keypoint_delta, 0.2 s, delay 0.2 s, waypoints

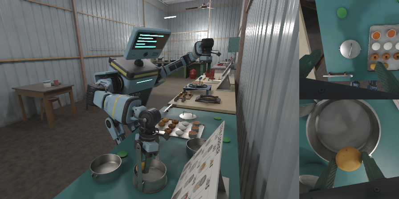R -42 450 570, -18 98 -10, 50 0 -86, 51. L 412 162 1232, 0 100 0, -65 0 -76, 110. Base. Camera 534, -1 28 96, 100 3 0

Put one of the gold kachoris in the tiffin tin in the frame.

R500515500503500497498500504 L501500500498500500498501500 B500500500
